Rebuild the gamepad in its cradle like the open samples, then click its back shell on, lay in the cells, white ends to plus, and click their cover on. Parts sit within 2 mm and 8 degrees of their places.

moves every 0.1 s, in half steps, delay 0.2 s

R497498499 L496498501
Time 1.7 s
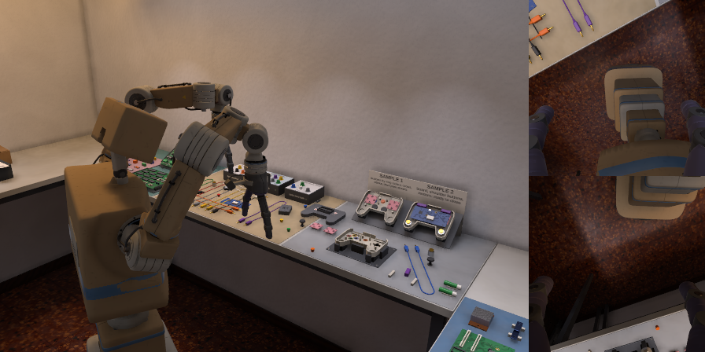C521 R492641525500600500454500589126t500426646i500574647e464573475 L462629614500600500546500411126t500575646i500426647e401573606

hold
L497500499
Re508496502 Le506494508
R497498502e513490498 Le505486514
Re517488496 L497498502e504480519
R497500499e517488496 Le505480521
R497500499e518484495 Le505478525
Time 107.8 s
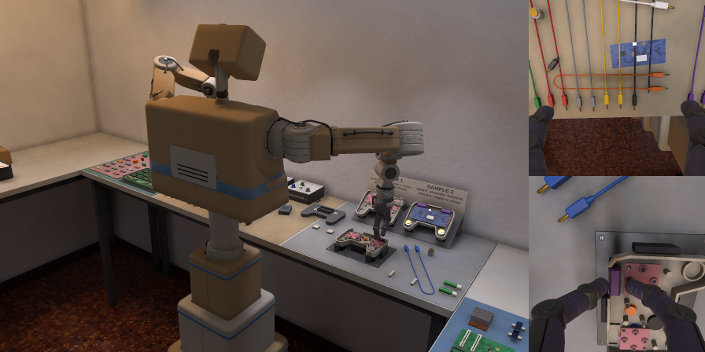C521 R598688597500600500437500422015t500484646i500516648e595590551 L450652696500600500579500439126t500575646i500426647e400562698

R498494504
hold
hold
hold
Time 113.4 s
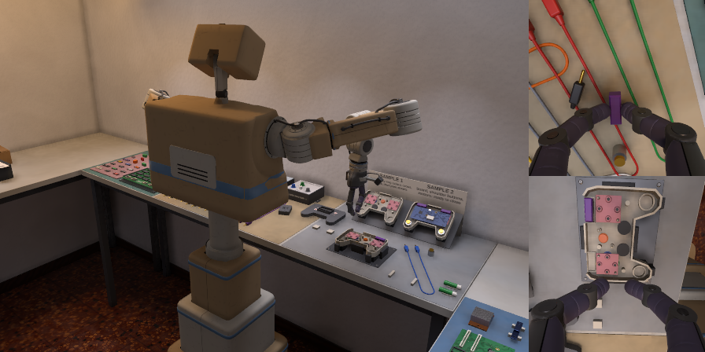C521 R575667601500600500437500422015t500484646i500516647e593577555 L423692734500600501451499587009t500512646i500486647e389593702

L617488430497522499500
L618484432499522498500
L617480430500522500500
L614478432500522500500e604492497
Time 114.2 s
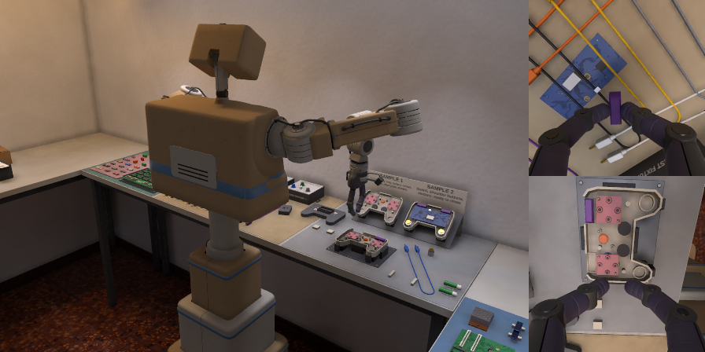C521 R575667601500600500437500422015t500484646i500516647e593576555 L470686707500600501478499598009t500512646i500486647e423591704

L604486439500516500500
L591490445499512498500
L567492459501508497500
L547494470501506497500
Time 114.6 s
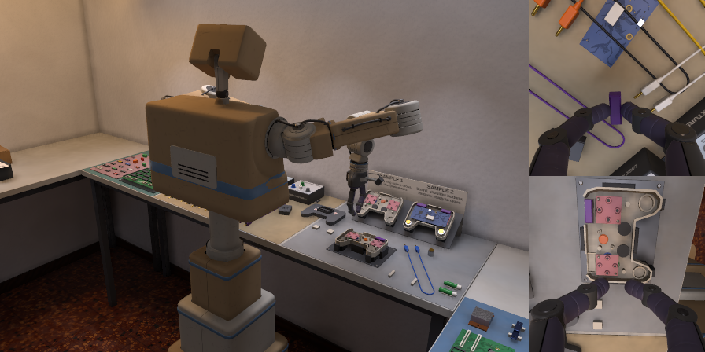C521 R576667600500600500437500422015t500484646i500516647e593576555 L494682694500600500491500600009t500512646i500486647e446590697

L525496483
L507498493
L497498499
L496498501500500500500
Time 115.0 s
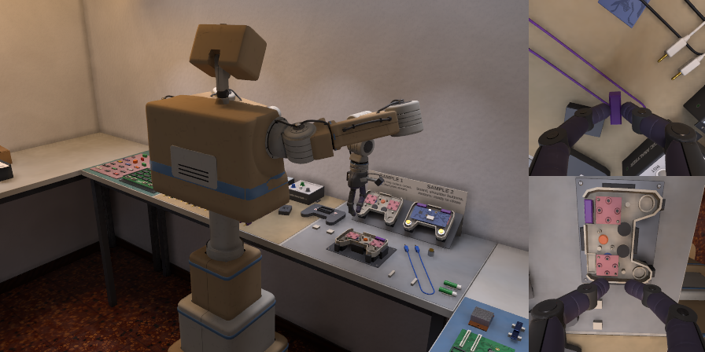C521 R576667600500600500437500422015t500484646i500516647e593576555 L505682687500600500496500600009t500512646i500486647e456590691

hold
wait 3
L496498501
L493498500
L493498500
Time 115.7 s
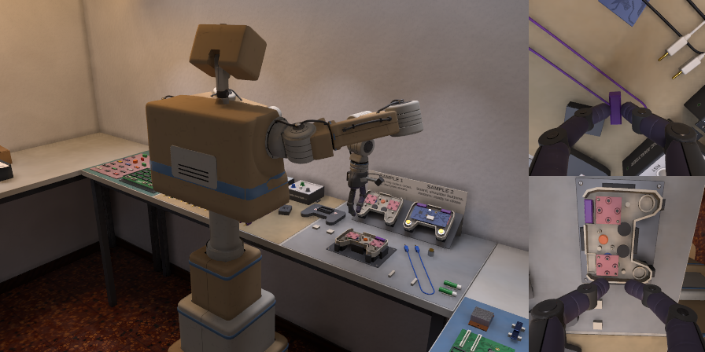C521 R576667600500600500437500422015t500484646i500516647e593577555 L505682687500600500496500600009t500512646i500486647e456590691

hold
hold
hold
B500499496
B500496486
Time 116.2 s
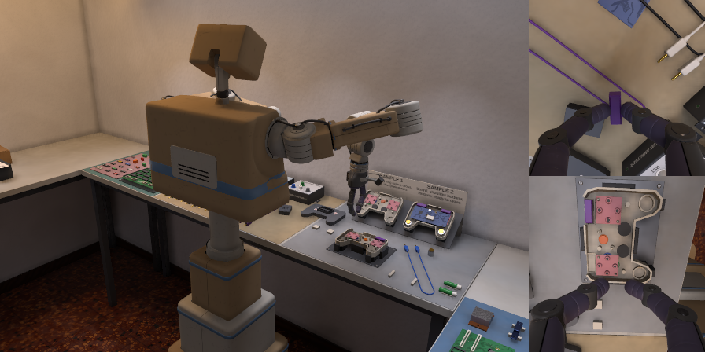C521 R576667600500600500437500422015t500484646i500516647e594577555 L505682687500600500496500600009t500512646i500486647e455590691

B501492474
B501488461
B501485450
B501482440
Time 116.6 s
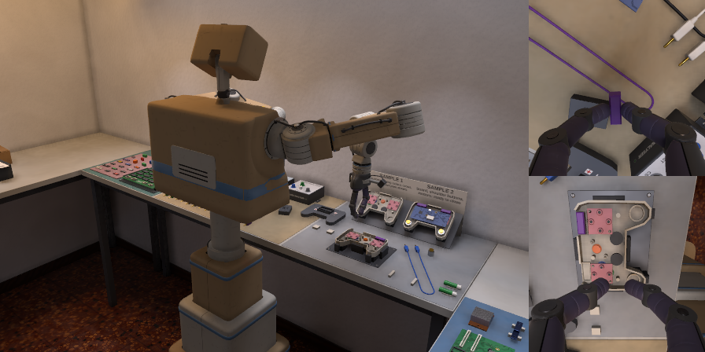C521 R578667594500600500433500425015t500484646i500516647e594577549 L511682684501600500501500600009t500512646i500486647e461590690

B502480432
B502477424
L497498499 B501476421
B501475417
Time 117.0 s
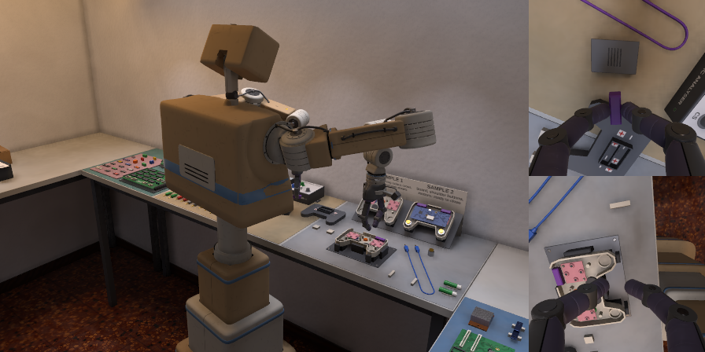C521 R584667569500600500421500438015t500484646i500516647e592577525 L534682670500600500518500598009t500512646i500486647e483590685

B501475418
B501476420
B501478426
B502479431
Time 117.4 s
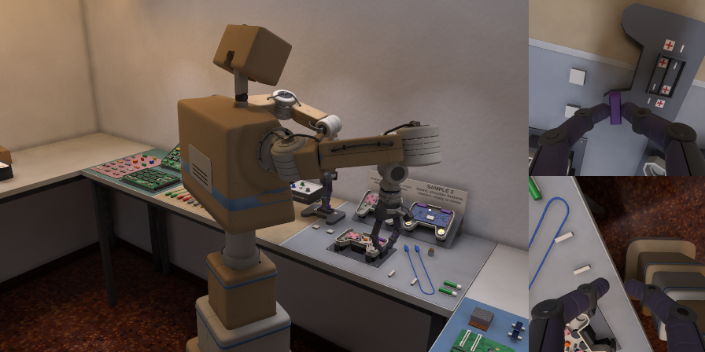C521 R585667535500600500409500458015t500484646i500516647e582577491 L560682645500600500541500591009t500512646i500486647e514590672

B502481438
B501484447
B501488459
B501492472
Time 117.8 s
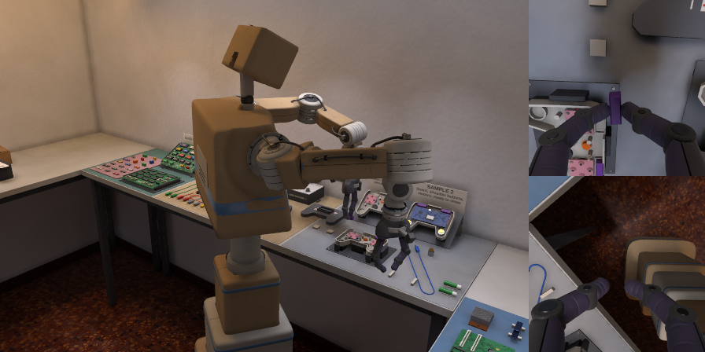C521 R580667509500600500403500476015t500484646i500516647e569576464 L576682621500600500557500582009t500512646i500486647e537590656

B500495483
hold
hold
hold
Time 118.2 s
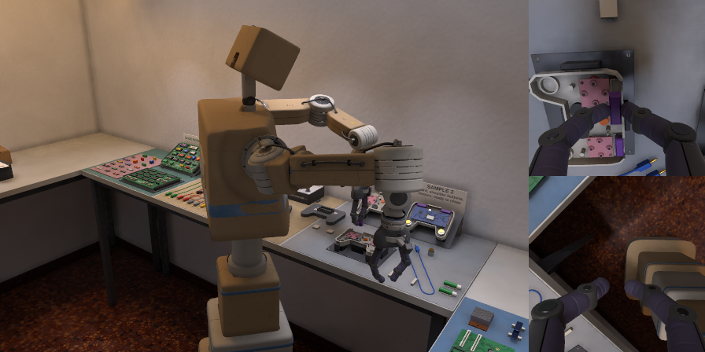C521 R577667499500600500401500483015t500484646i500516647e561576453 L581682611500600500563500578009t500512646i500486647e546590647

R497498499
hold
hold
hold
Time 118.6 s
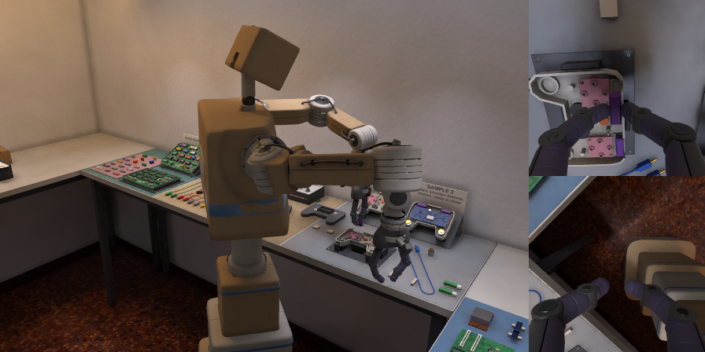C521 R577667499500600500401500483015t500484646i500516647e560577453 L581682611500600500563500578009t500512646i500486647e546590646

L496510505
L497520507
L497516507
hold
L497498502
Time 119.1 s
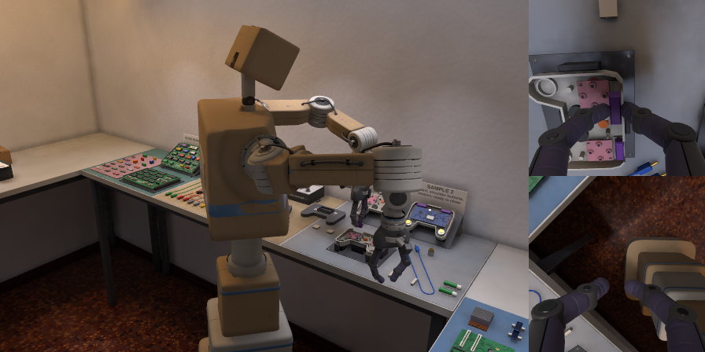C521 R577667499500600500401500483015t500484646i500516647e560577453 L581684611500600500563500578009t500512646i500486647e546592646

hold
L497500502
L497506502500498500500
L496512501
L496516501
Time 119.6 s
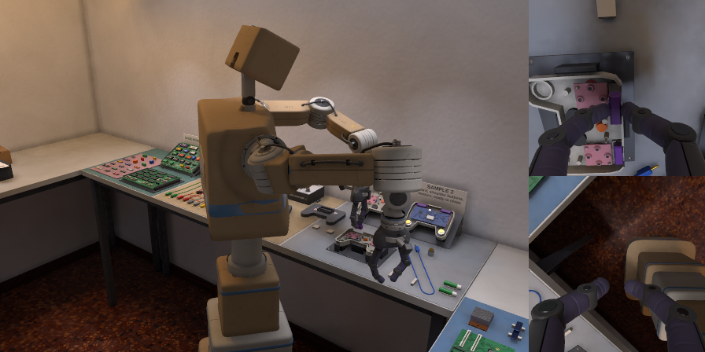C521 R577667499500600500401500483015t500484646i500516647e560577453 L581685612500600500563500578009t500512646i500486647e546593646

L496514501
L497510502
L497508502
hold
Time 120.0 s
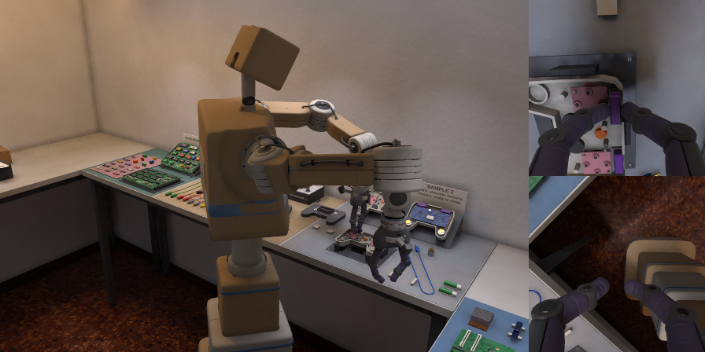C521 R577668499500600500401500483015t500484646i500516647e560577453 L581689612500600500562500578009t500512646i500486647e546595646

hold
hold
hold
hold
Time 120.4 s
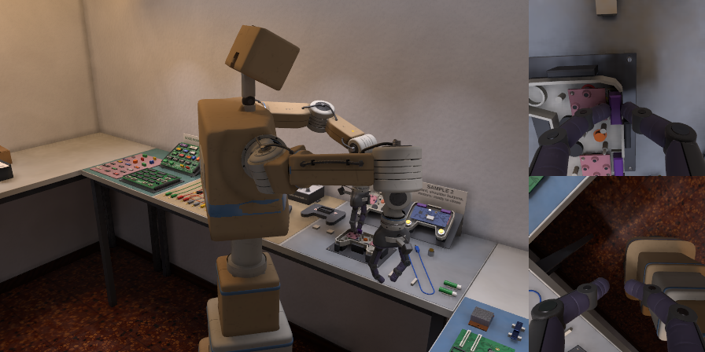C521 R577667499500600500401500483015t500484646i500516647e560577453 L581690612500600500562500578009t500512646i500487646e546596646

Lt500499500i500501500
Lt500499500i500501500
Lt500502500i500498500
Lt500503500i500497500
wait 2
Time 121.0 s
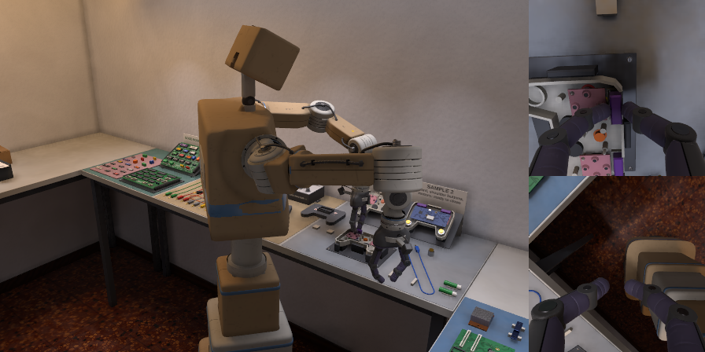C521 R577668499500600500401500483015t500484646i500516647e560577453 L581690612500600500562500578010t500513647i500486646e546596646

Li500497501
hold
Li500496501
hold
Li500496501
Li500496501
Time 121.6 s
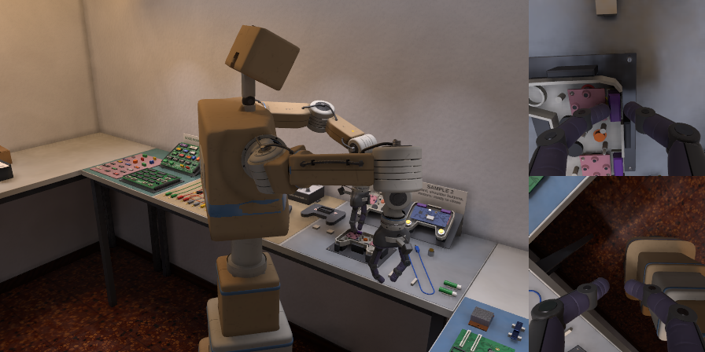C521 R577667499500600500401500483015t500484646i500516647e560577453 L581690612500600500562500578014t500515647i500485646e546596646

Li500495501
L497490499t500510499i500485501
L497474499i500482501
L492466520i500489500
L481470557i500500499
L468478592500498500500i500505500
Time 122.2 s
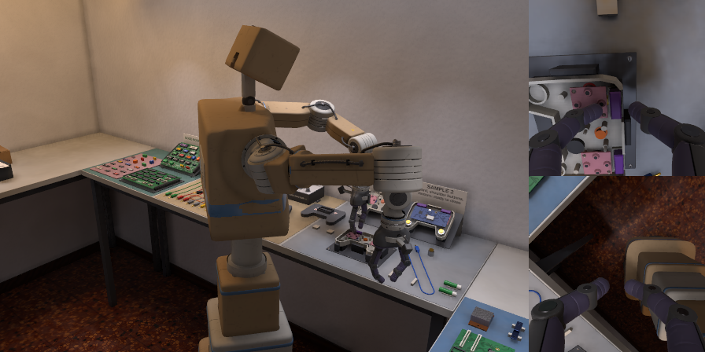C521 R577668499500600500401500483015t500484646i500516647e560577453 L581688611500600500562500578032t500522646i500474647e546594646

L460488615
L453494626
L451496628e443488597
L447496628501498502500e437488592
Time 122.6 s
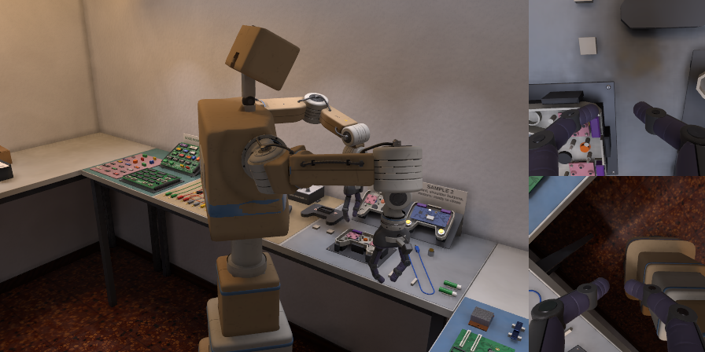C521 R577667499500600500401500483015t500484646i500516647e560577453 L576683627501600500562499579035t500525646i500474647e541591662

L442498624e429488584
L432498621500498500500e417494581
L425498617500498500500
L415498609500496500500
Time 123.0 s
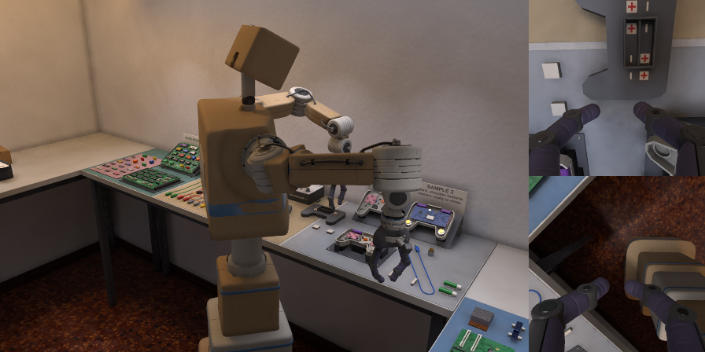C521 R577667499500600500401500483015t500484646i500516647e560577453 L566683653500600500561500579034t500525646i500475647e527589682

L406498600
L398496589
L389498575501498502500
L379498563
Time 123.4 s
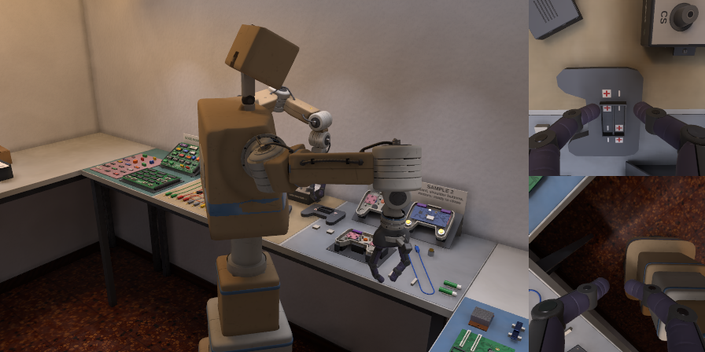C521 R577667499500600500401500483015t500484646i500516647e560576453 L549683676501600500559500580034t500525646i500475647e506588697

L372498551501498502500
L371498537501498502500
L367498525500496500500
L366498514
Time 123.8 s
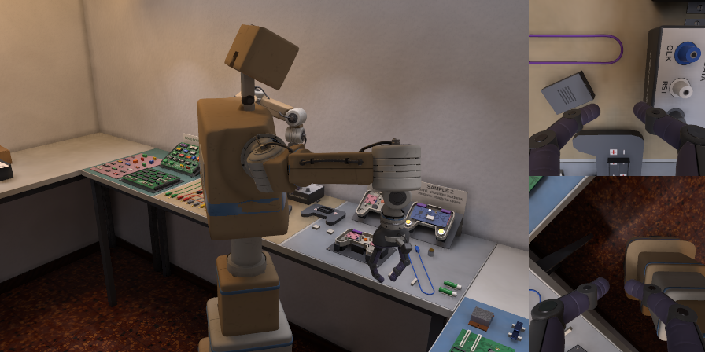C521 R577667499500600500401500483015t500484646i500516647e560576453 L526683690500600500559500581034t500525646i500475647e479591704

L365498507e367502465
Re501504502 L364500503499498503500e379474454
L365500500e390452444
L372506497501498502500e402460438
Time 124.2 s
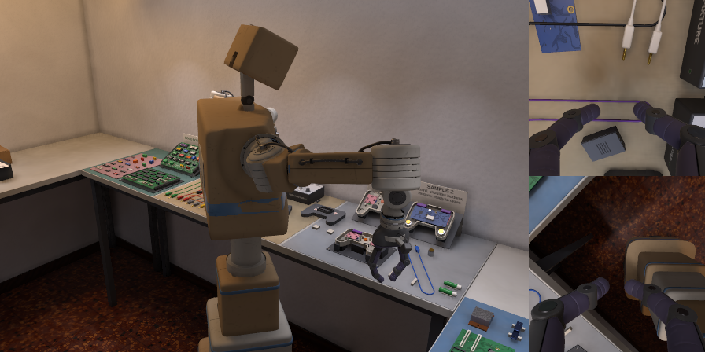C521 R576667499500600500401500483015t500484646i500516647e560577453 L498684694501600500557500582034t500525646i500475647e449594699

L390516495e417480438
L415526495e443498452
L444532497e469506473
L472526498
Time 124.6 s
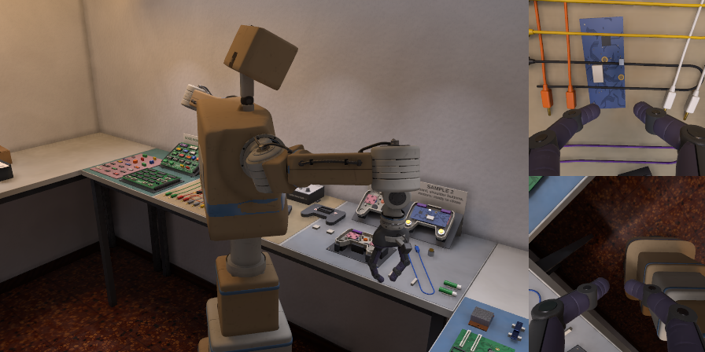C521 R576667499500600500401500483015t500484646i500516647e560577453 L473685694500600500557500582034t500525646i500475647e428587687

L489512498
hold
L498498497
hold
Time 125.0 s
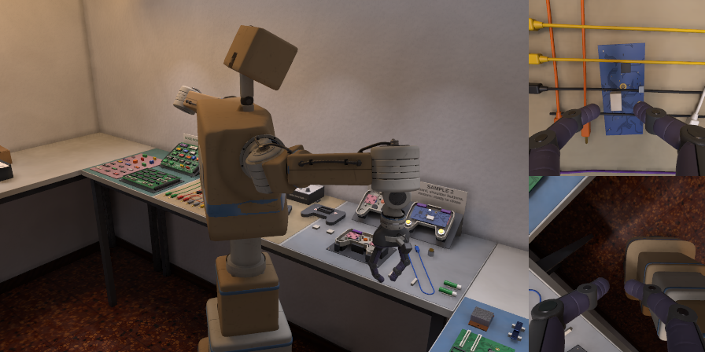C521 R577667499500600500401500483015t500484646i500516647e560577453 L465691694500600500556500583034t500525646i500475647e424588683

hold
L499516498500498500500t500495500i500505500
L499532498
L498536497i500505500
